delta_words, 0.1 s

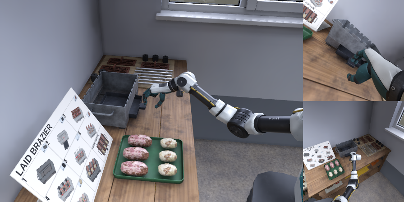R 22 698 992, -32 95 5, -94 -33 14, 42, tips 15 18 124, 24 76 126, 7 75 125, -10 41 65, -22 39 59. Base. Camera 1561, 2 57 82, 100 -3 0

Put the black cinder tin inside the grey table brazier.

R right 10 down 20 near 5 ccw 1 tipleft 3 close 1t500500500i500501500m500500500r500499500l501500499 B500500500
